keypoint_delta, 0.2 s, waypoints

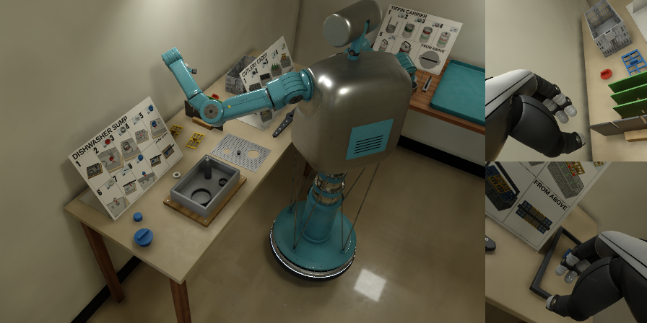R 496 1113 1737, -2 100 2, -77 -3 63, 30, tips 15 25 125, 25 70 126, 6 70 126. L -220 1021 1469, 0 100 0, -8 0 -100, 23, tips 15 -28 125, 24 -66 125, 7 -66 125. Base. Camera 1241, 3 71 70, 100 -4 0

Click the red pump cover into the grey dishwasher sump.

R480506463523504494461495515t500482500i499517499m500517500 L500500500t500500500i500499500m500500500 B500500500
